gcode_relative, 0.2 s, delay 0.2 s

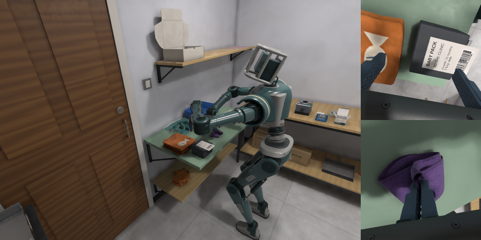R 398 9 57, 1 -37 -93, -3 -93 37, 4. L 397 270 162, -1 1 -100, -100 0 1, 105. Base. Camera -264 1176 806, 60 -67 -43, -76 -65 -7

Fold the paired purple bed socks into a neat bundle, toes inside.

T1 G91 G1 X0.0 Y0.0 Z0.0 A0.0 B0.0 C0.0 S0.0
